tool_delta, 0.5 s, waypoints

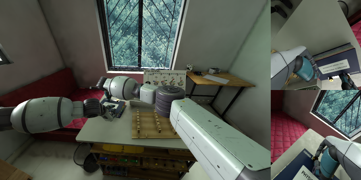R -232 519 672, 0 100 0, 7 0 100, 3, tips 21 41 133, 28 73 135, 9 56 79. L -168 495 523, 25 25 94, -19 -94 30, 0, tips 22 -43 153, 24 -72 154, 9 -54 93. Base. Head 0 32. Camera 573, 0 53 85, 100 0 0

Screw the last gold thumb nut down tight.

R501499502500500546501t500499500i500501500m500499500 L504492502500500500508t500500500i498483503m500500500 B500500500 E500501
